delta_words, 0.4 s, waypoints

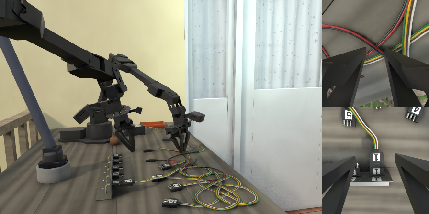R -89 198 667, 24 97 6, 20 1 -98, 47. L 80 307 965, 17 98 -11, 54 0 84, 22. Camera 332, 0 14 99, 100 2 0

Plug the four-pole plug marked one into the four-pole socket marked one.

R right 0 tipaway 0 L down 10 tipaway 0 open 1
